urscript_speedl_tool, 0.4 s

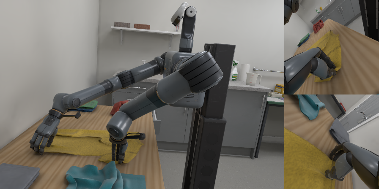R -389 479 881, -24 97 5, -16 1 -99, 44, tips 17 18 123, 27 82 124, 6 76 124, -15 75 121. L -49 480 833, 0 100 0, 8 0 -100, 0, tips 16 -38 124, 24 -52 125, 6 -51 125, -13 -48 121. Base. Camera 1277, 2 22 97, 100 -9 0

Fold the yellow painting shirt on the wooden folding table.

speedl(in_tool([-0.002, 0.003, 0.001, -0.07, 0.02, 0.02]), a=5) # right
rq_move(165) # right
set_thumb([-0.003, -0.014, 0.001]) # right
set_index([-0.001, -0.010, 0.002]) # right
set_middle([0.000, 0.003, 0.001]) # right
set_ring([0.001, 0.008, 0.000]) # right
speedl(in_tool([0.000, 0.000, 0.000, 0.00, 0.00, 0.00]), a=5) # left
rq_move(255) # left
set_thumb([0.000, 0.000, 0.000]) # left
set_index([0.000, 0.000, 0.000]) # left
set_middle([0.000, 0.000, 0.000]) # left
set_ring([0.000, 0.000, 0.000]) # left
set_base([0.000, 0.000, 0.000])
